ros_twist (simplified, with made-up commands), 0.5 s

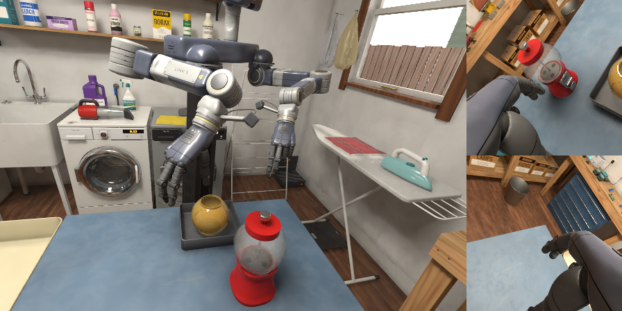R 398 -577 1167, 0 0 -100, -8 -100 0, 90, tips 15 -6 125, 24 99 126, 6 99 126, -10 40 65, -21 39 59. L 430 -201 1110, 0 0 -100, -38 93 0, 96, tips 15 13 123, 24 -106 124, 6 -106 125, -10 -40 66, -21 -39 60. Base. Camera 715 -890 1468, -50 75 -43, 81 58 9

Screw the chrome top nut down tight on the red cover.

finished: true
